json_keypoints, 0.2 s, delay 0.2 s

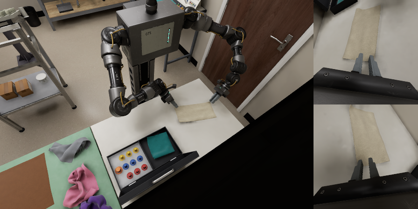R 415 9 885, 56 45 -70, 83 -28 49, 18. L 505 270 879, 14 -74 -66, -83 28 -48, 18. Base. Camera 865 -448 1835, -46 30 -84, 49 87 5
{"right": {"points": [348.0, -45.3, 968.9, 399.7, 13.9, 876.3, 431.0, 3.2, 894.6]}, "left": {"points": [487.9, 358.3, 958.5, 489.0, 275.2, 869.9, 520.4, 264.7, 888.3]}, "base": [0.0, 0.0, 0.000]}

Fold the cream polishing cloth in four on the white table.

{"right": {"points": [335.6, -55.2, 985.1, 387.5, 3.8, 892.5, 418.8, -6.9, 910.9]}, "left": {"points": [484.1, 375.3, 974.3, 485.1, 292.1, 885.8, 516.5, 281.5, 904.2]}, "base": [0.0, 0.0, 0.001]}
